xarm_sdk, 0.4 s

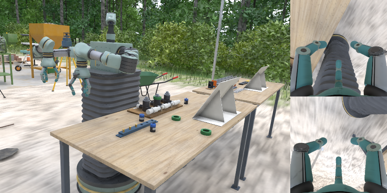R 405 -196 184, 0 0 -100, 17 99 0, 70, tips 0 -43 146, 38 22 147, -38 22 147. L 427 185 167, 1 0 -100, 87 -50 1, 70, tips 0 43 146, 37 -21 146, -37 -21 146. Base. Camera 1237 1245 484, -78 -58 -24, -61 79 6
right.set_servo_cartesian([404.9, -196.1, 184.2, 180.0, -0.2, 170.4])
right.set_gripper_position(422)
right.move_thumb(0.0, -42.5, 146.2)
right.move_index(37.6, 22.1, 146.9)
right.move_middle(-37.7, 21.9, 146.8)
left.set_servo_cartesian([426.9, 185.2, 167.1, 179.6, -0.1, 60.0])
left.set_gripper_position(417)
left.move_thumb(0.0, 43.1, 146.3)
left.move_index(37.1, -21.4, 146.2)
left.move_middle(-37.0, -21.2, 146.5)
base.move(0.0, 0.0, 0.0)

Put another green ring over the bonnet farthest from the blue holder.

right.set_servo_cartesian([404.9, -195.8, 184.2, 180.0, -0.2, 170.4])
right.set_gripper_position(420)
right.move_thumb(0.0, -42.1, 146.3)
right.move_index(37.5, 22.0, 147.0)
right.move_middle(-37.5, 22.0, 146.8)
left.set_servo_cartesian([360.3, 300.8, 148.1, 180.2, 0.2, 77.8])
left.set_gripper_position(418)
left.move_thumb(0.0, 43.2, 146.3)
left.move_index(37.6, -21.5, 146.0)
left.move_middle(-36.6, -20.8, 146.4)
